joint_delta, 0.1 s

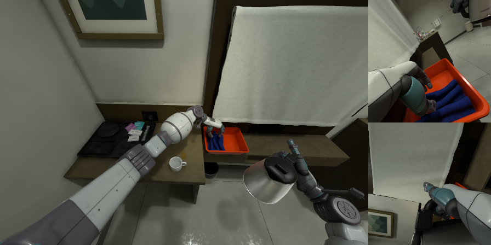R joints -5 25 27 116 124 -43 26, 508 -372 1013, 34 89 32, 94 -28 -20, 0, tips 83 118 99, 31 46 76, 7 56 74. L joints 72 2 -50 54 79 -61 -59, 798 -203 808, 1 -21 -98, -8 97 -21, 36, tips 22 -30 153, 30 -86 154, 6 -86 154. Torso joints 496. Base. Head 2 42. Camera 189 3 1470, 74 3 -67, 4 -100 0

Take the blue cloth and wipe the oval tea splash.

R490513497509493515525500t500500500i501503497m500502496 L490482504455503516459499t500500500i500500499 B500500500
